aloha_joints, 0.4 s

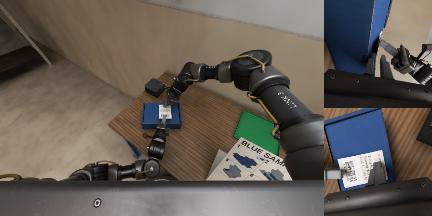R joints 86 8 -119 70 -40 15 -112, 589 -22 94, 0 38 -93, 100 1 0, 0. L joints 16 7 -82 93 67 -25 -81, 494 -17 96, 96 -21 -17, 17 -2 98, 12. Torso joints 845. Base. Head 0 54. Camera 122 0 712, 59 0 -81, 0 -100 0
[0.281, 0.116, -1.434, 1.623, 1.173, -0.439, -1.418, 0.11, 1.499, 0.142, -2.077, 1.224, -0.699, 0.260, -1.960, 0.00, 0.845, 0.000, 0.000, 0.000, -0.001, 0.944]

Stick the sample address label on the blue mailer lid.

[0.282, 0.116, -1.433, 1.629, 1.175, -0.445, -1.424, 0.11, 1.489, 0.135, -2.083, 1.206, -0.698, 0.266, -1.965, 0.00, 0.845, 0.000, 0.000, 0.000, -0.004, 0.944]
